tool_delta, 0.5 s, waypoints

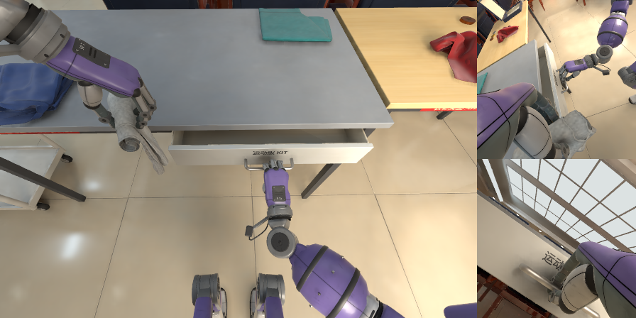R 88 524 271, -2 57 82, -1 -82 57, 0, tips 15 42 123, 21 50 124, 4 47 123, -12 51 121. L -208 274 238, -20 98 -5, -95 -21 -25, 26, tips 15 -25 124, 21 -66 125, 4 -67 125, -12 -62 122. Base. Head 0 60. Camera 1192, 0 87 50, 100 0 0

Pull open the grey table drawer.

R501481465500500500500t506537477i497476486m501494497r501493497 L501500499500500500499t500500500i500500499m500500500r500500500 B500500500 E500499
